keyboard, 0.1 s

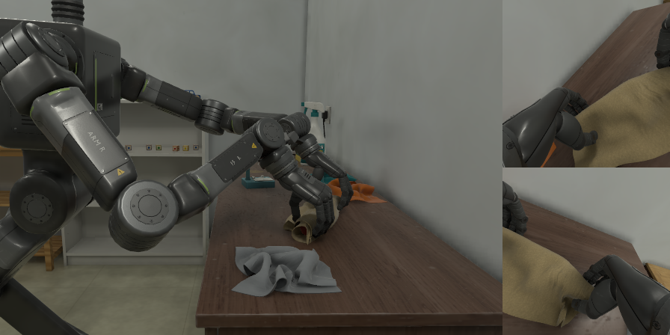R 138 285 840, 5 99 14, 94 0 -33, 30, tips 20 15 124, 21 61 127, 4 59 127, -12 56 122, -28 59 109. L 205 283 1016, -2 100 -8, -95 1 32, 43, tips 15 -18 124, 21 -76 125, 4 -76 125, -13 -75 122, -28 -77 109. Base. Camera 1108, 0 18 98, 100 -1 0

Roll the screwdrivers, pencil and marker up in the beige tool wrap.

R> x15 L> f1 s1
